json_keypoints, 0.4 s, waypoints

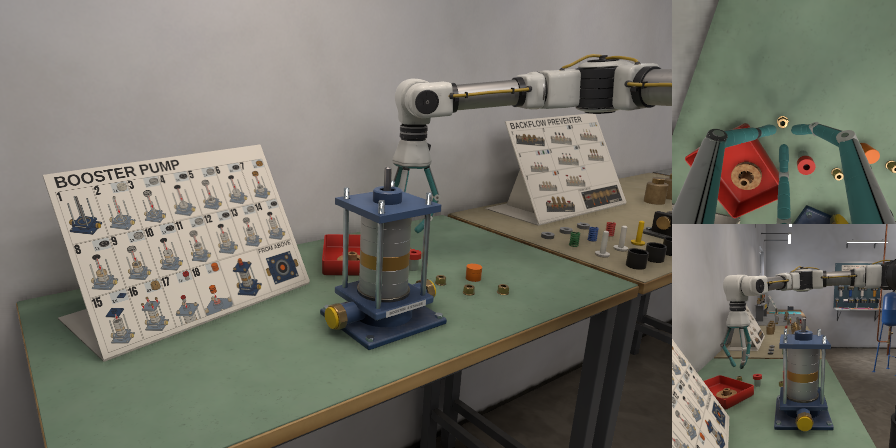R 688 -51 67, -1 0 -100, -99 12 1, 27, tips 0 -20 199, 17 10 199, -18 10 200. Camera -149 811 458, 75 -58 -31, -61 -79 1
{"arm": {"points": [688.5, -51.2, 186.5, 711.3, -53.7, 66.4, 664.4, -48.1, 66.6], "thumb": [0.0, -20.3, 199.4], "index": [17.0, 9.9, 199.4], "middle": [-17.5, 9.9, 199.7]}}

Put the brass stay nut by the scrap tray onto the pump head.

{"arm": {"points": [691.7, -53.7, 132.7, 715.5, -55.9, 12.7, 668.1, -51.9, 12.7], "thumb": [0.0, -20.1, 199.1], "index": [17.3, 10.1, 199.5], "middle": [-17.9, 9.8, 199.4]}}
